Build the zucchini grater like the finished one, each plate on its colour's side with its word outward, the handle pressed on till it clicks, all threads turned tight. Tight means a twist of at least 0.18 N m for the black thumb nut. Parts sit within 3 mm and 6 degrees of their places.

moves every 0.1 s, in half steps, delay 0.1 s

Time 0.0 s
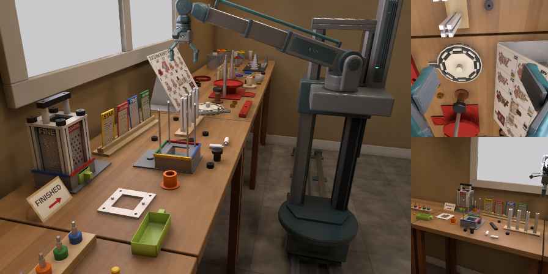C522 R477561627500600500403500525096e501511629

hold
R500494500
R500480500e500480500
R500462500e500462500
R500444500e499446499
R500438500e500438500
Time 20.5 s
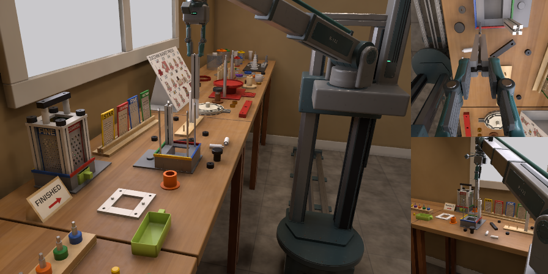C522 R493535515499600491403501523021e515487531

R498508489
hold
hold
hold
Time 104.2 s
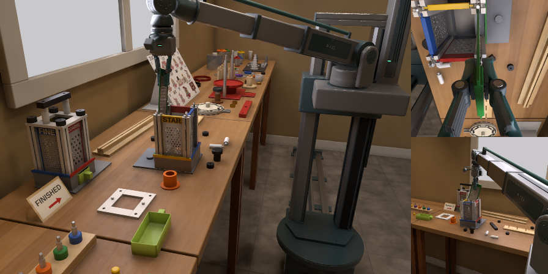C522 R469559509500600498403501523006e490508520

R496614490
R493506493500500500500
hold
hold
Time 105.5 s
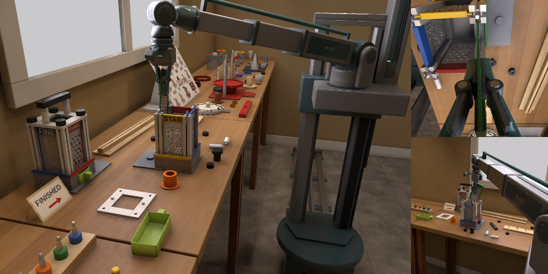C522 R469564510500600498403501523001e490512522

R501464504
R501456507
R500456508
R498458510
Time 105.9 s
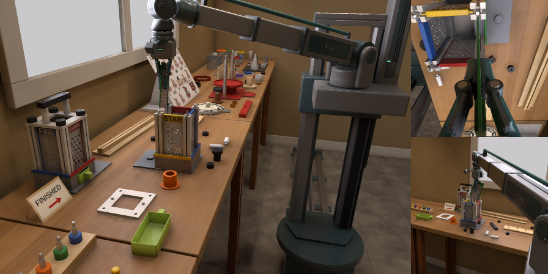C522 R469559510500600497403500523001e491508523

R483474514
R460494518501502499500
R428518528
R401538537504504499500
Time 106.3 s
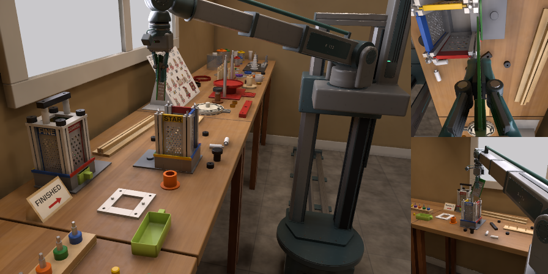C522 R465555513500600498403501523001e488504524

R385554547507504499500
R380568556511506498500
R386580562516506496500
R394590565519506496500
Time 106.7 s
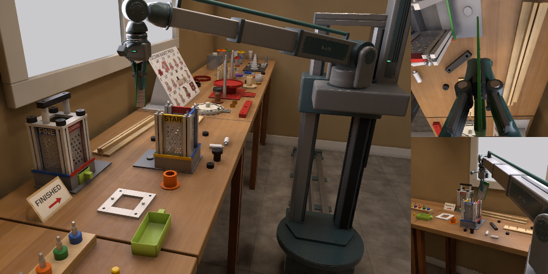C522 R446564521502600502403501526001e471510528

R401596567521506497500
R407600567524506497500
R416598565523506495500
R424592557521504497500
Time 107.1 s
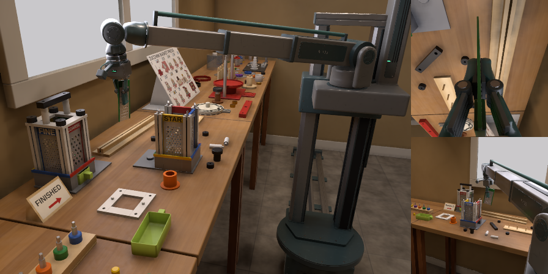C522 R429580532505599514404500529001e452524532

R440582547517504498500
R455568537514502498500
R472554523
R485544511
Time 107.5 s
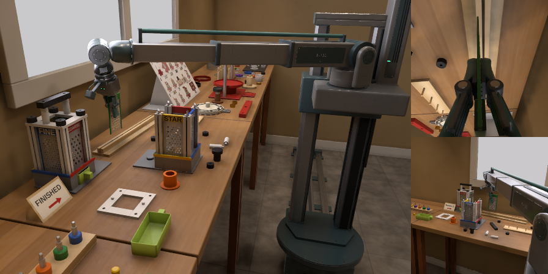C522 R419594540507597524405499531001e440538534

R494530503
R499516501
R500504500
hold
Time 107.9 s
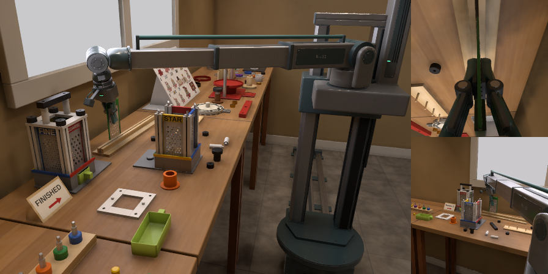C522 R418599540507597525405499531001e438544534

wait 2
R500504500
R501508501
R501512501
R501512501
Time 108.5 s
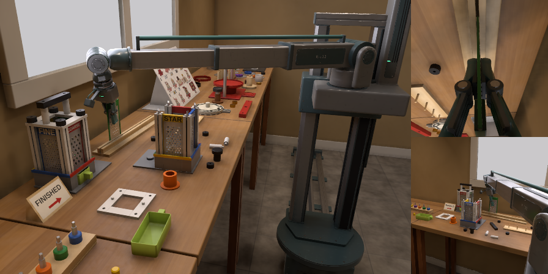C522 R418600541507597525405499531001e438545534

R500512500
R500514500
R500514500
R501514499
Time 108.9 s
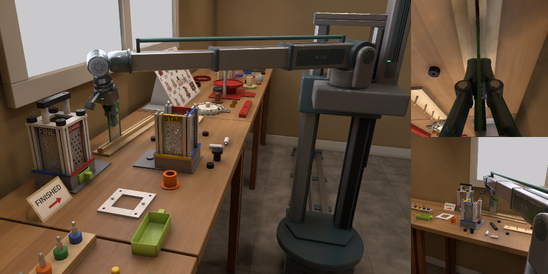C522 R418602541507597525405499531001e438547534

R501512499
R500512500
R500512500
R500510500
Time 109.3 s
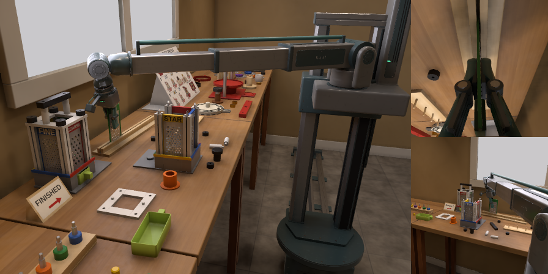C522 R418604541507597525405499531001e438549534

R500506500
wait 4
R500500500500500500540
R500500500500500500540
R500500500500500500540
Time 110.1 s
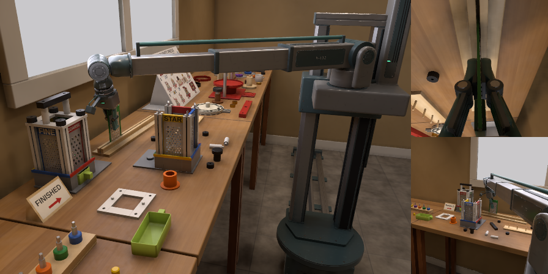C522 R418605541507597525405499531001e438550534

R500500500500500500540
R500500500500500500540
R500500500500500500532
hold
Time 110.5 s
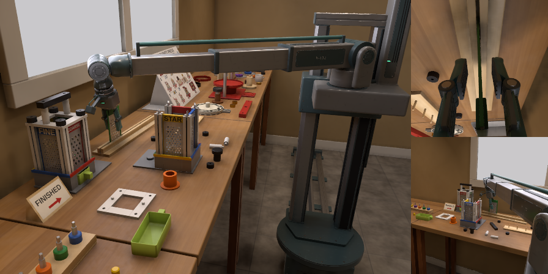C522 R418605541507597525405499531037e438550534

hold
R500498500
R500490500496500501500
R501480501490500504500
